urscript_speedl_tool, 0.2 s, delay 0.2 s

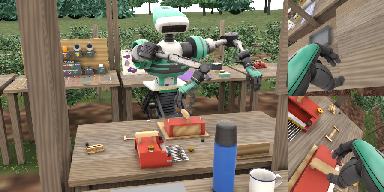R 205 503 1523, -2 100 1, -99 -2 -15, 37, tips 15 21 124, 24 73 126, 6 73 125, -10 41 61, -22 40 55. L 663 497 1822, 1 100 1, -44 0 90, 32, tips 15 -23 124, 24 -70 126, 6 -70 125, -10 -40 66, -21 -39 59. Base. Camera 1505, -1 28 96, 100 3 0

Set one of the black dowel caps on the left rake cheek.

speedl(in_tool([0.000, 0.000, 0.000, 0.00, 0.00, 0.00]), a=5) # right
rq_move(155) # right
set_thumb([0.000, 0.000, 0.000]) # right
set_index([0.000, 0.000, 0.000]) # right
set_middle([0.000, 0.000, 0.000]) # right
set_ring([0.000, 0.000, 0.007]) # right
set_little([0.001, -0.001, 0.006]) # right
speedl(in_tool([0.000, 0.000, 0.000, 0.00, 0.00, 0.00]), a=5) # left
rq_move(171) # left
set_thumb([0.000, 0.000, 0.000]) # left
set_index([0.000, 0.000, 0.000]) # left
set_middle([0.000, 0.000, 0.000]) # left
set_ring([0.000, 0.000, 0.000]) # left
set_little([0.000, 0.000, 0.000]) # left
set_base([0.000, 0.000, 0.00])
